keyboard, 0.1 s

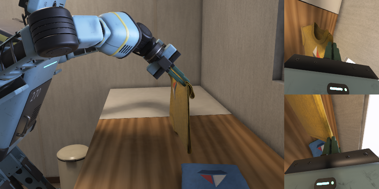R 133 179 895, 71 70 -1, 70 -71 1, 3. L 121 179 1278, 71 71 1, 71 -71 2, 4. Base. Camera 1262, -1 24 97, 100 3 0

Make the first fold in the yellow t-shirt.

R> a9 f9 j1 x3 L> a10 f9 j1
